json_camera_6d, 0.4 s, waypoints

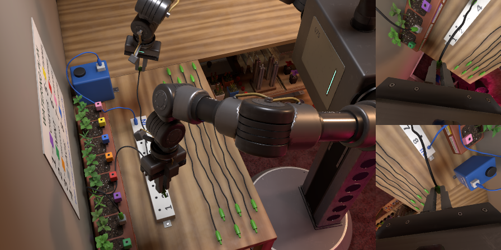R -162 -199 1369, -18 50 85, -98 -17 -11, 11. L -68 164 1077, -7 76 65, 79 -35 50, 11. Camera 1196, -1 -61 -79
{"right": {"position": [-0.162, -0.199, 1.369], "rotation": [-0.094, 0.850, -0.519, -0.979, -0.172, -0.105], "gripper": 0.011}, "left": {"position": [-0.068, 0.164, 1.077], "rotation": [-0.603, -0.551, 0.577, 0.794, -0.347, 0.499], "gripper": 0.011}}

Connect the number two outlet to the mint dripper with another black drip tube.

{"right": {"position": [-0.160, -0.091, 1.263], "rotation": [-0.259, 0.589, -0.766, -0.929, -0.369, 0.031], "gripper": 0.000}, "left": {"position": [-0.126, 0.172, 1.015], "rotation": [-0.723, -0.660, 0.204, 0.617, -0.485, 0.619], "gripper": 0.000}}
